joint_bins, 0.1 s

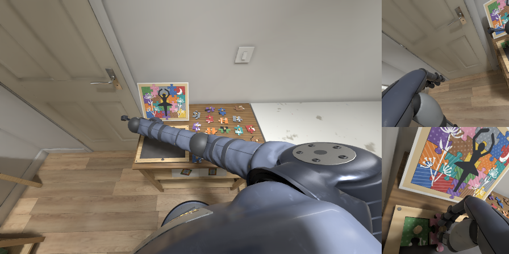R joints 44 -7 -52 51 -9 -88 96, 620 -41 39, 3 -1 -100, 63 -78 3, 8, tips 15 35 124, 23 57 126, 7 59 125, -10 40 65, -22 39 58. L joints 48 117 -36 143 89 -55 42, 351 355 386, 0 0 -100, -100 0 0, 96, tips 15 12 123, 21 -106 124, 4 -106 125, -13 -107 122, -28 -104 102. Torso joints 796. Base. Head -26 54. Camera 116 -32 698, 53 -26 -81, -44 -90 0

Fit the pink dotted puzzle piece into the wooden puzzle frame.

130 129 122 127 133 128 133 19 128 128 128 128 128 128 128 128 128 128 128 128 128 128 128 128 128 129 128 128 128 129 255 128 128 128 128 128 128 128 128 128 128 128 128 128 128 128 128 128 128 128 128 128
